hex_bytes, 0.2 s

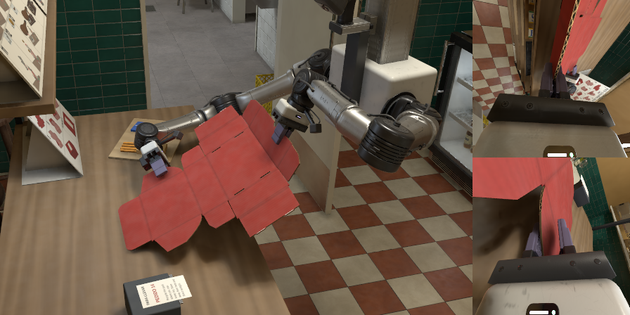R -206 945 1471, 41 27 -87, -31 -85 -42, 25. L 134 757 1373, -45 88 -14, -84 -47 -27, 3. Base. Camera 1022, 1 51 86, 100 -2 0

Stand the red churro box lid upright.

7FA8027FD7FD806804FFF800800800800800800FFF800800800
